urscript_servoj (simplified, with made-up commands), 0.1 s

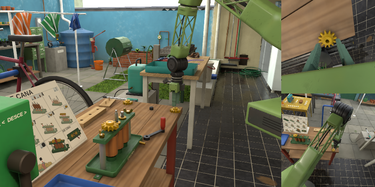R joints -12 53 116 0 11 -26, 760 147 45, 0 0 -100, 62 -78 0, 46. Torso joints 775. Base. Camera -402 888 524, 87 -39 -29, -41 -91 0
servoj([-0.2067, 0.9327, 2.0166, -0.0032, 0.1927, -0.4609])
rq_move(142)
set_torso([0.775])
set_base([0.000, 0.000, 0.0000])

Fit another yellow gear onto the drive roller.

servoj([-0.2081, 0.9431, 2.0148, -0.0041, 0.1845, -0.4584])
set_base([0.000, 0.000, 0.0001])
